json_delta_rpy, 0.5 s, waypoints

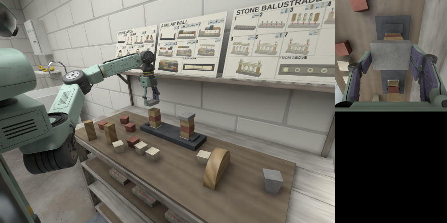R 770 121 206, -1 0 -100, 100 -3 -1, 69. Base. Camera 136 -551 498, 70 61 -37, 63 -77 -7

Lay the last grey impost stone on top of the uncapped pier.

{"arm": {"position": {"x": 5.7, "y": -8.3, "z": -10.3}, "rotation": {"roll": -0.3, "pitch": -0.1, "yaw": 0.7}, "grip": 0.52}, "base": {"forward": -0.2, "left": 0.1, "turn_left": 0.0}}
